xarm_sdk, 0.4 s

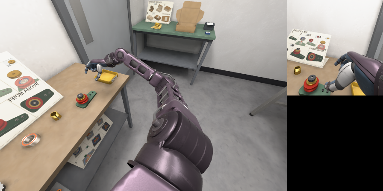R 557 -317 146, 26 60 -75, 94 3 35, 36, tips 13 6 105, 13 73 106, 5 36 62, -9 33 55, -18 33 50. Base. Camera 91 -71 481, 34 -58 -74, -86 -51 0
arm.set_servo_cartesian([556.8, -317.0, 146.3, 155.4, -33.9, 106.0])
arm.set_gripper_position(382)
arm.move_thumb(12.8, 5.9, 104.6)
arm.move_index(13.0, 73.1, 105.7)
arm.move_middle(4.9, 36.3, 62.0)
arm.move_ring(-8.6, 33.4, 55.3)
arm.move_little(-18.1, 33.1, 49.9)
base.move(0.0, 0.0, 0.0)

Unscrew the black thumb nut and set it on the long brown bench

arm.set_servo_cartesian([563.8, -303.6, 135.7, 169.5, -49.2, 96.0])
arm.set_gripper_position(385)
arm.move_thumb(12.9, 5.7, 104.6)
arm.move_index(13.1, 73.3, 105.7)
arm.move_middle(4.8, 36.2, 61.9)
arm.move_ring(-8.6, 33.3, 56.1)
arm.move_little(-17.6, 33.2, 49.6)
base.move(0.0, 0.1, 0.0)
